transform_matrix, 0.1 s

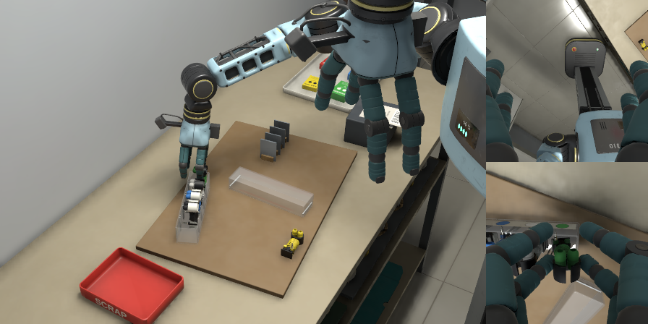R 489 -486 72, 12 7 -99, -39 -91 -11, 23, tips 19 -20 131, 19 19 131, -19 19 131, -19 -19 131. L 462 197 634, 0 0 -100, 0 -100 0, 112, tips 19 66 131, 19 -66 131, -19 -66 131, -19 66 131. Base. Camera 766 705 1040, -25 -75 -61, -95 32 0
right matrix: 0.913 -0.389 0.123 0.489 -0.399 -0.914 0.069 -0.486 0.086 -0.112 -0.990 0.072; gripper: 0.023; thumb: 0.019 -0.020 0.131; index: 0.019 0.019 0.131; middle: -0.019 0.019 0.131; ring: -0.019 -0.019 0.131
left matrix: 1.000 0.000 0.000 0.462 0.000 -1.000 0.001 0.197 0.000 -0.001 -1.000 0.634; gripper: 0.112; thumb: 0.019 0.066 0.131; index: 0.019 -0.066 0.131; middle: -0.019 -0.066 0.131; ring: -0.019 0.066 0.131
base: 0.000 0.000 0.000

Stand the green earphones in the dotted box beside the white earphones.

right matrix: 0.913 -0.390 0.117 0.488 -0.398 -0.915 0.063 -0.486 0.082 -0.104 -0.991 0.075; middle: -0.019 0.014 0.130; ring: -0.019 -0.014 0.130
